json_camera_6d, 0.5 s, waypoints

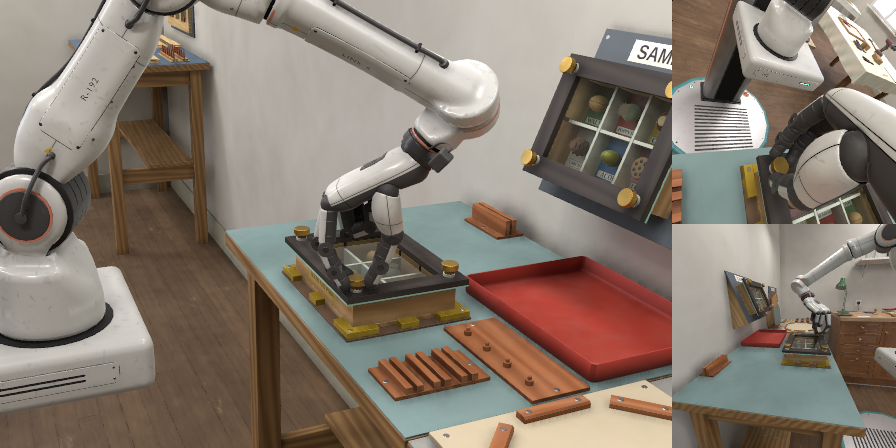R 32 73 1191, -1 94 33, -97 -9 23, 15, tips 19 49 176, 34 85 178, 8 86 177, -14 61 80, -31 59 72. Base. Camera 555, 1 -94 -33
{"arm": {"position": [0.032, 0.073, 1.191], "rotation": [-0.246, 0.319, -0.915, -0.969, -0.094, 0.228], "gripper": 0.015, "thumb": [0.019, 0.049, 0.176], "index": [0.034, 0.085, 0.178], "middle": [0.008, 0.086, 0.177], "ring": [-0.014, 0.061, 0.080], "little": [-0.031, 0.059, 0.072]}, "base": [0.000, 0.000, 0.000]}

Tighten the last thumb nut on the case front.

{"arm": {"position": [0.032, 0.073, 1.192], "rotation": [-0.371, 0.315, -0.873, -0.929, -0.135, 0.346], "gripper": 0.001, "thumb": [0.025, 0.068, 0.170], "index": [0.032, 0.075, 0.174], "middle": [0.008, 0.080, 0.174], "ring": [-0.014, 0.062, 0.079], "little": [-0.030, 0.059, 0.073]}, "base": [0.000, 0.000, 0.000]}
